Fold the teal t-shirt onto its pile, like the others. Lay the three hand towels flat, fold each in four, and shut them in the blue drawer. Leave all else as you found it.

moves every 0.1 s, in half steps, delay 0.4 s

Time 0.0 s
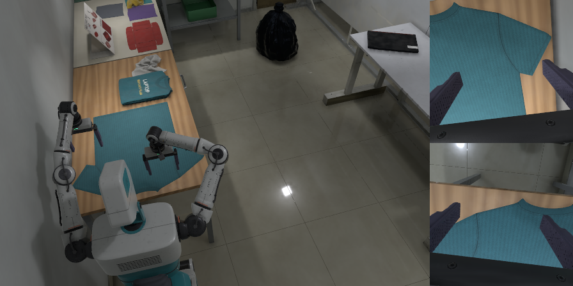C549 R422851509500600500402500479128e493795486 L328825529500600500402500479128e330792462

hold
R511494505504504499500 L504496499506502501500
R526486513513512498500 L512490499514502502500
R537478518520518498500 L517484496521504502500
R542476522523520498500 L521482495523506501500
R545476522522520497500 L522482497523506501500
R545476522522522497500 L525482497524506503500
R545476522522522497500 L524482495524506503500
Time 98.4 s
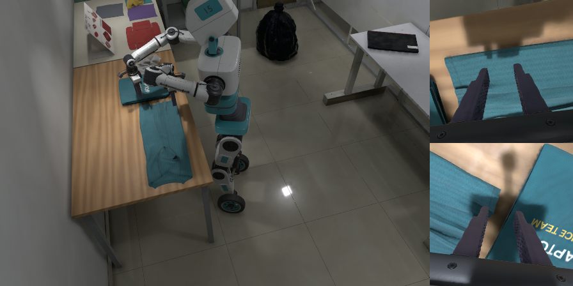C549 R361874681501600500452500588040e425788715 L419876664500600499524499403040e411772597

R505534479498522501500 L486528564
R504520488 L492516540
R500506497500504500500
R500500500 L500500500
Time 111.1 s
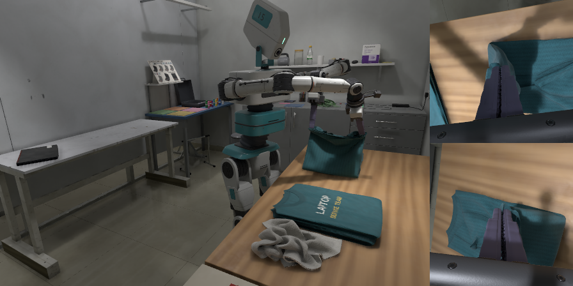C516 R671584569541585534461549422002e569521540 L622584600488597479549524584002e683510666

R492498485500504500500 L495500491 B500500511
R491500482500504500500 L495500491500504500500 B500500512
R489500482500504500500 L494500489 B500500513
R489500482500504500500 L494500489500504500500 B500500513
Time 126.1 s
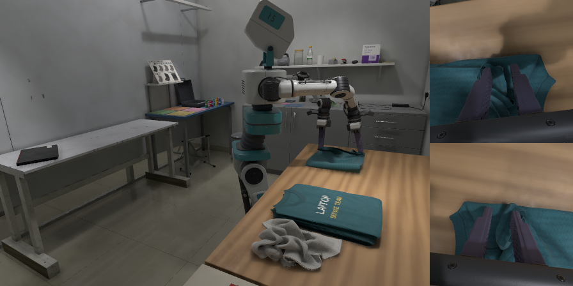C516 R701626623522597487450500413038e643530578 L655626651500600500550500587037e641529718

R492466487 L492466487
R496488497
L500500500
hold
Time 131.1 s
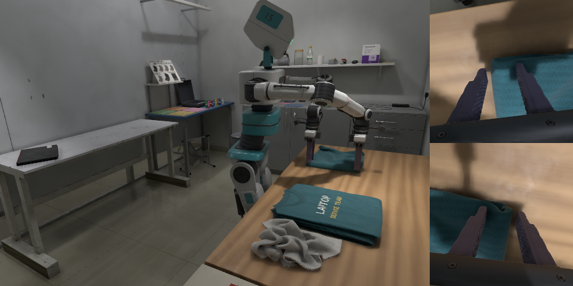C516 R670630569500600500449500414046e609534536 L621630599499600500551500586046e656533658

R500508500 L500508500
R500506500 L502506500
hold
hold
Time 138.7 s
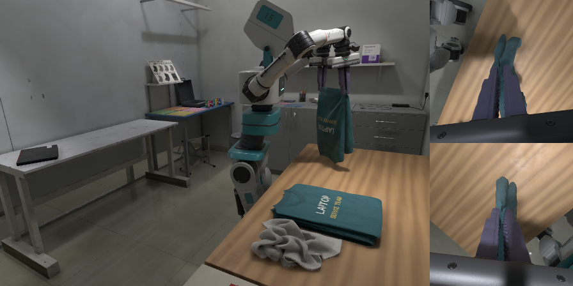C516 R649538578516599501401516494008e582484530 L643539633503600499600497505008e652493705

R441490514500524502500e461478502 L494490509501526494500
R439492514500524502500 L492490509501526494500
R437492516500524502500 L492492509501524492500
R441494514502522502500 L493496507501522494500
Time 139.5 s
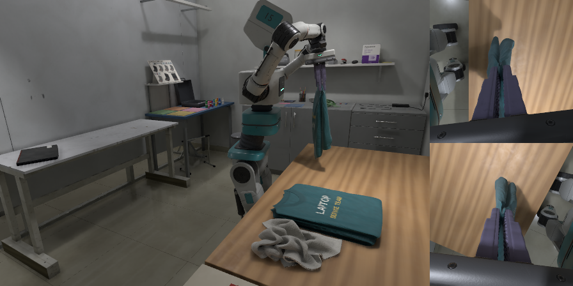C516 R624534583514599495406515531008e567476530 L641534637513599497594487469007e649489709

hold
hold
R500500500
B497500500
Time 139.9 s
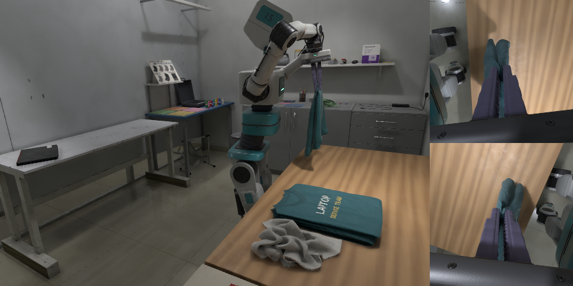C516 R621534584513599495407514535008e565475529 L641534637514599496593486465007e649489710

B489500500
B476500500
B462500500
B451500500
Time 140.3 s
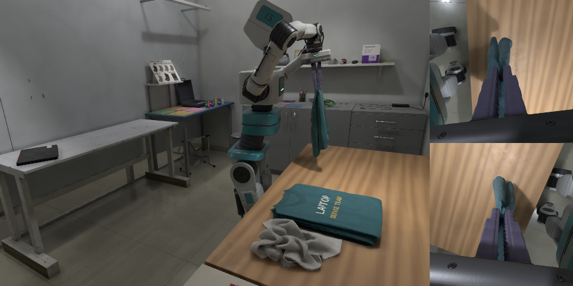C516 R621534584513599495407514535007e565475529 L641534637514599496593486465007e649489710

B443500500
B440500500
B440500500
B442500500
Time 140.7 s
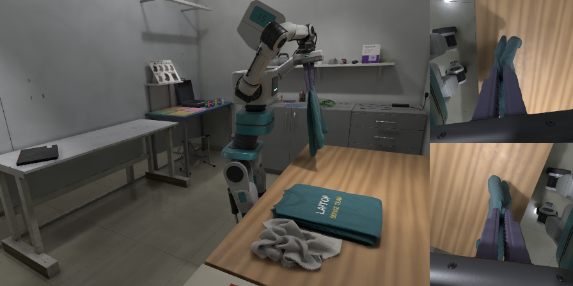C516 R607534589513599495407514535007e550475535 L627534643513599496593486465007e634489715

B448500500
B458500500
B470500500
B482500500
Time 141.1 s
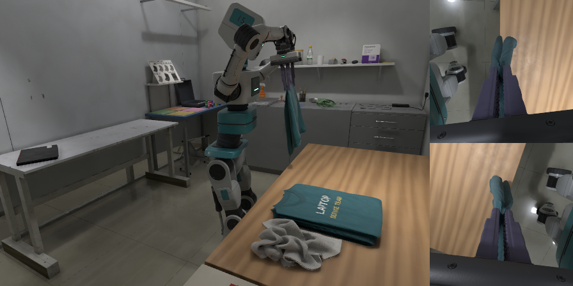C516 R584534598513599495407514535007e532475542 L604534651514599496593486465007e615489722

B494500499
B501500495
B502500488
B500500481
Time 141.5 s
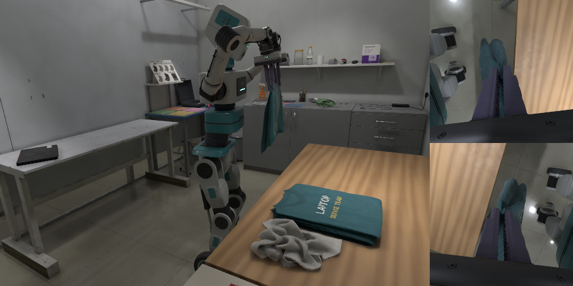C516 R568533604513599495407514535008e513475549 L588534657514599496593485465007e597489729

B499500474
B499500467
L500500498 B500500461
R500500498 B500500455
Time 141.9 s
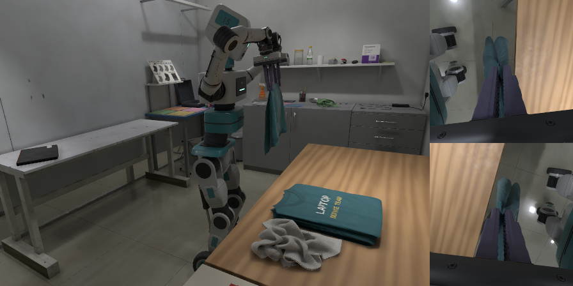C516 R567534602513599495408514537007e510475549 L589534655513599496592486463007e597489728

B500500449
B500500443
R498500500 B500500438
B500500434
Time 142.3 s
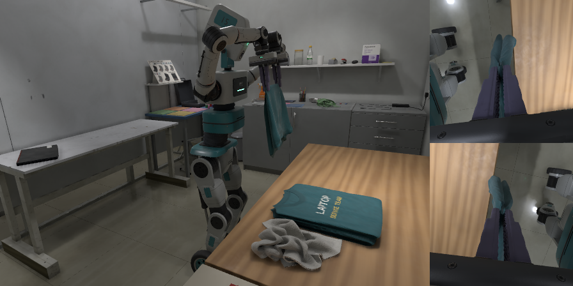C516 R560534595512599493413514546007e500475549 L587534646513599495587486453007e603489718

B500500430
B500500427
L498500500498502500500 B500500423
B500500421
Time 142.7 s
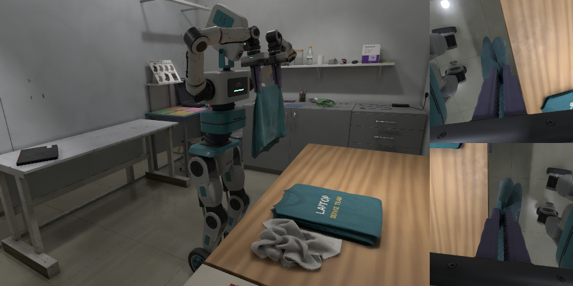C516 R546534584511599491424514563007e475475551 L583534628512599492576486437007e614489694

B500500419
B500500418
B500500417
B500500417
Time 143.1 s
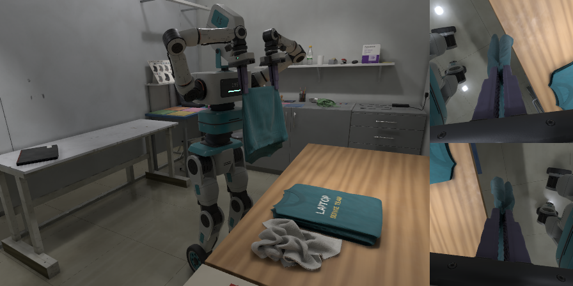C516 R527534576508599489441514579007e450475560 L573534610509599489559485420007e619489667

B500500417
B500500418
B500500420
L500498500500500500500 B500500423
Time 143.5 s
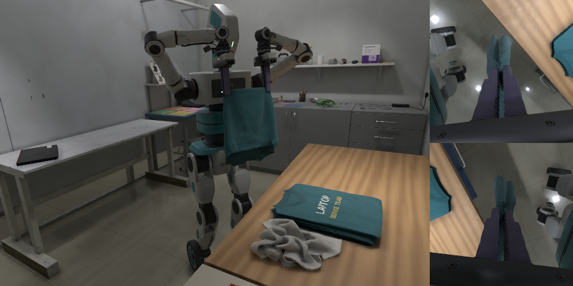C516 R508534572506599487460514590007e433475572 L560534595507599487540485409007e618489644

B500500426
L500500500 B500500429
B500500433
B500500437
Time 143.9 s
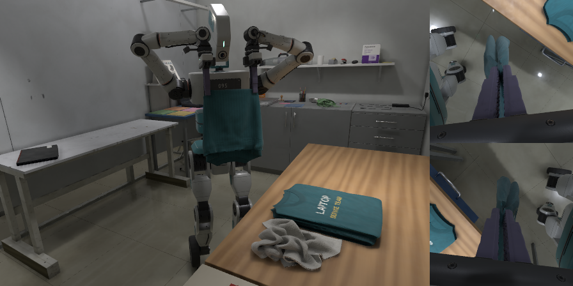C516 R486534573502599486483514598007e413475591 L543534582503599486516486402007e611489615

B500500442
B500500447
L502500500 B500500453
B500500459
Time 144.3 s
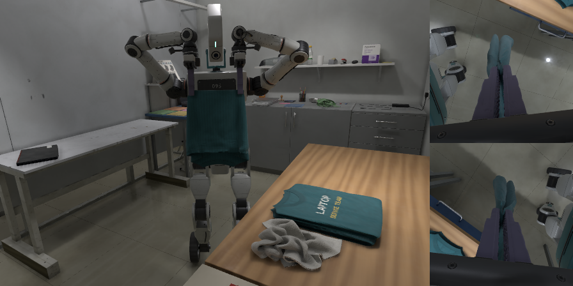C516 R468534578499599486505514599007e400475612 L525534575500599486495486401007e598489592

B500500466
B500500473
B500500479
B500500486
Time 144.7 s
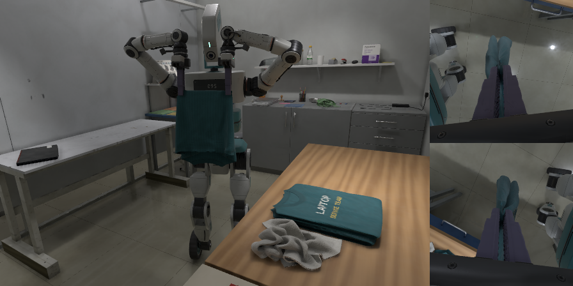C516 R456534584497599486520514597007e394475629 L512534572498599486480486403007e586489577

R502498498 L502498500 B500500493
B503500498
B512500500
B524500501
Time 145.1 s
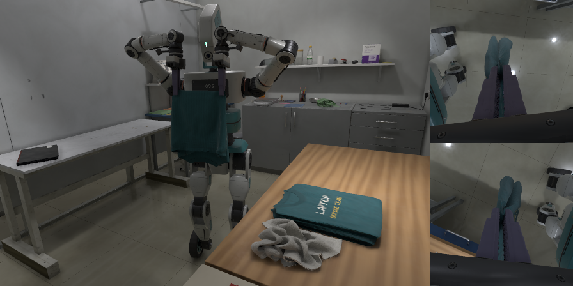C516 R450534588496599487528514595007e392475639 L505534571497599486472486405007e578489569

R497502495 B536500500
B546500500
B554500500
B560500501
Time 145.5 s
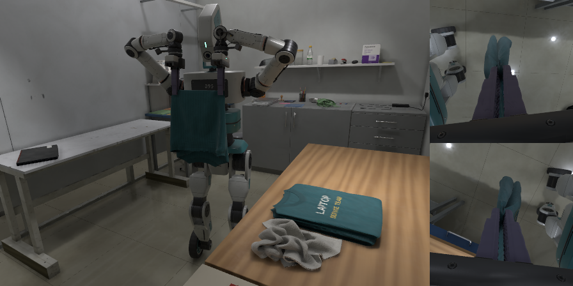C516 R449533585496599486528514595007e391475638 L504533569497599485471485405007e577489567

B563500501
B564500500
B563500500
B559500500
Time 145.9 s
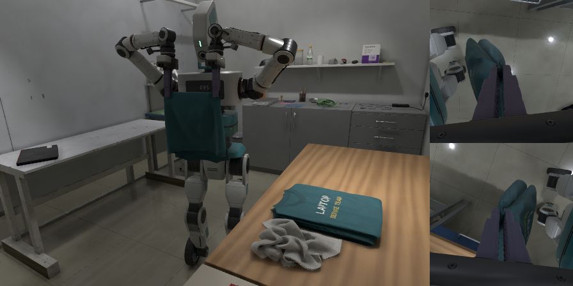C516 R443533565496599487528514595007e386475620 L498534548497599486471485405007e572489548

B553500501
B546500501
B536500500
B525500500
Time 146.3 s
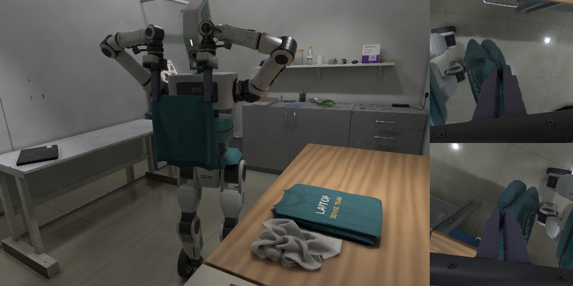C516 R435534537496599487528514595007e378475593 L490534521497599486472486405007e564489522

B513500500
B504500502
B501500507
B503500514
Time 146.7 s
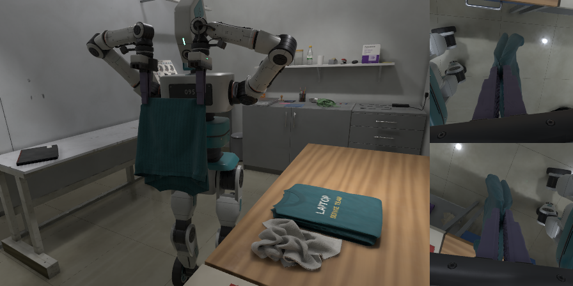C516 R430534519496599487528513595007e372475573 L484534503497599486472486405007e558489502

B506500522
R501502496 L501502496 B509500530
B512500537
L502500500 B514500544
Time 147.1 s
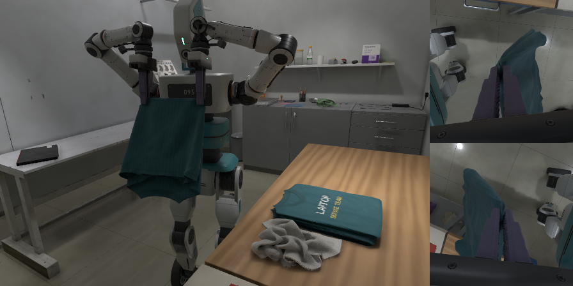C516 R430533517496599487526514595007e371475568 L485534501497599486473485405007e558489499

B515501550
L502500500500498500500 B516501556
B518501562
R502498500 B520501567
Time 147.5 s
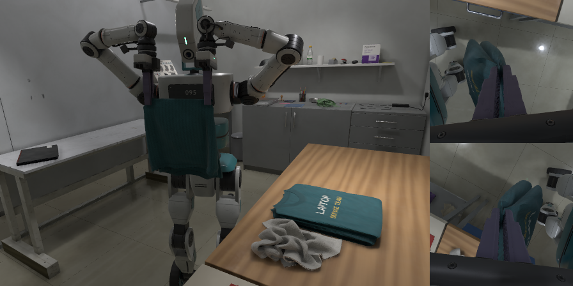C516 R437534508497599486517514598007e372475555 L493534498498599485482485403007e564489503

B521501571
B522502574
B522502577
R502500500 B523502580
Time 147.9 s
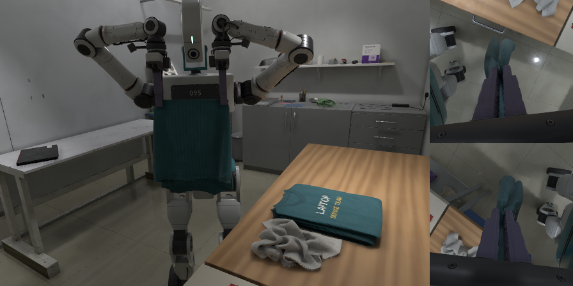C516 R450534494500599486499514599007e378475531 L508534495501599485501485401007e577489511

B523502581
B524502582
B524502582
B524501582
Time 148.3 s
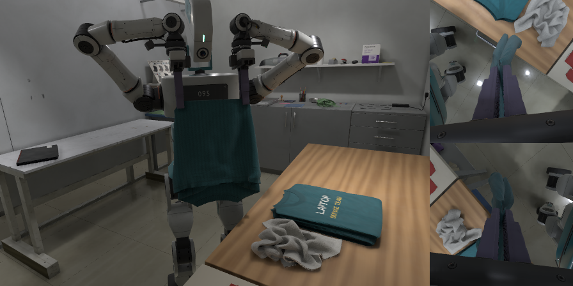C516 R472534480503599487477514596007e392475500 L527534494504599486523485404007e590489526

B523501580
B523502578
B522502576
B521501572
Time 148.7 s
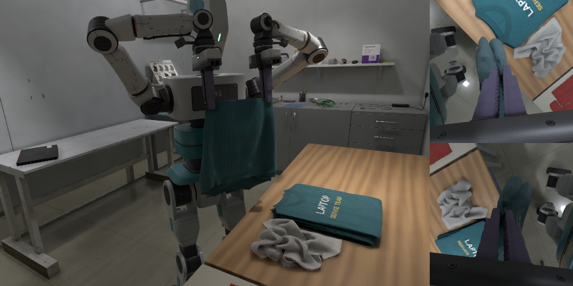C516 R497534471506599488453514587007e416475471 L548534498508599488547485413007e601489545

B520501568
B518501563
B517501558
B515501552
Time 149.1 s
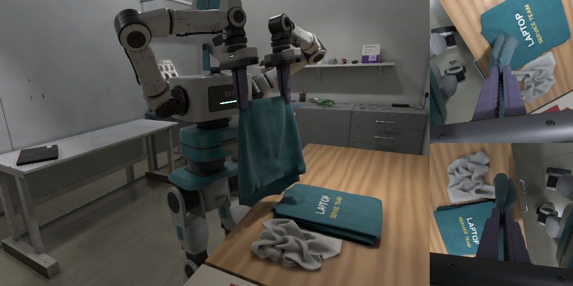C516 R523534469509599490434514574007e445475449 L566534507510599490566486426007e606489565

B513501546
R498500500 B511500540
B510500533
B508500525
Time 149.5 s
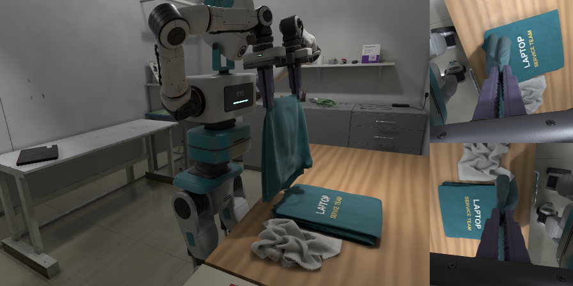C516 R543534472511599491421514560007e471475436 L578534517512599492579485440007e606489582

L500500498 B505500517
R498498498 B503500510
hold
hold
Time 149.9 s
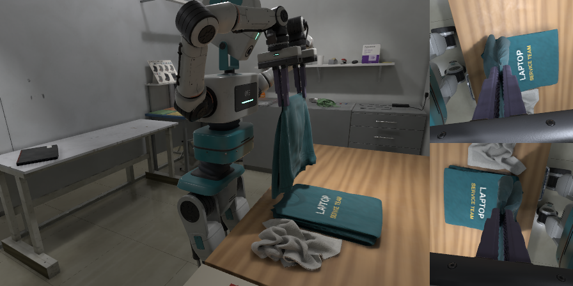C516 R555534475512599493415514551007e489475431 L584534524513599493585485450007e605489593

hold
hold
hold
hold
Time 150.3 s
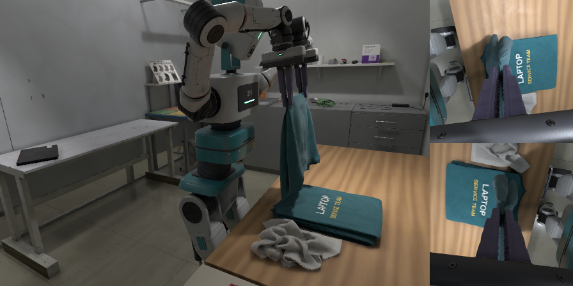C516 R558534475512599493414514549007e494475430 L586534525513599494586486452007e605489596

hold
hold
hold
hold
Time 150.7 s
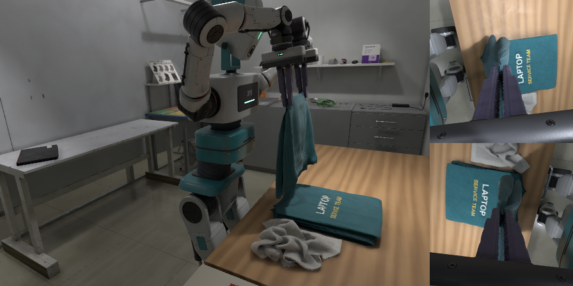C516 R558534475512599493414514549007e494475430 L586534525513599494586486452007e605489596

hold
hold
hold
hold
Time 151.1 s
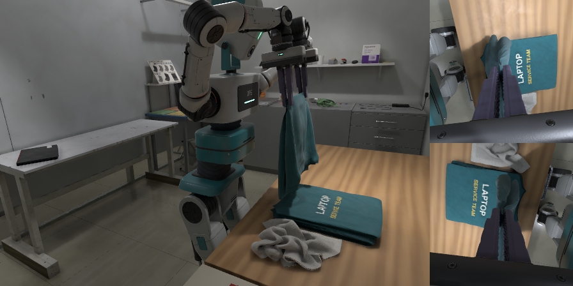C516 R558534475512599493414514549007e494475430 L586534525513599494586485452007e605489596

hold
hold
hold
hold
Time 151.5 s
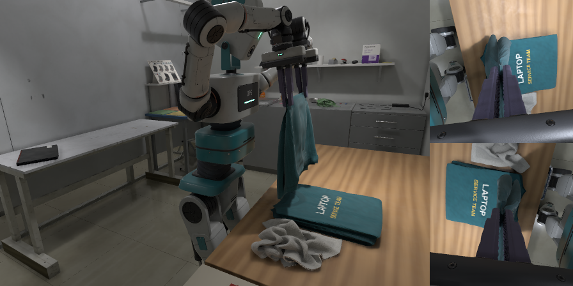C516 R558534475512599493414514549007e494475430 L586534525513599494586485452007e605489596

hold
hold
hold
hold
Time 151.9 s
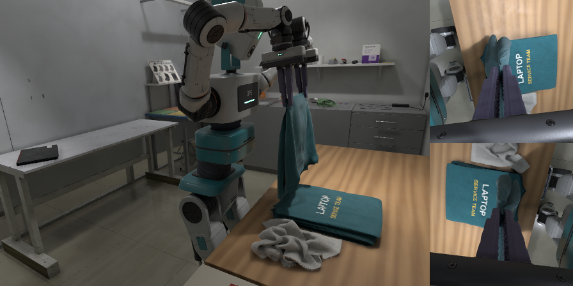C516 R558534475512599493414514549007e494475430 L586534525513599494586486452007e605489596

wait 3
R475500504502500502500 L477500504501500504500
R452502508503500507500 L454502507503500507500
R444502509505500509500 L446502507505502507500
R450502508505502509500 L452502506505502509500
R460504508505502509500 L461502506504500511500
R466506507505500509500 L469504505505500509500
R475506504505500509500 L477506504505500509500
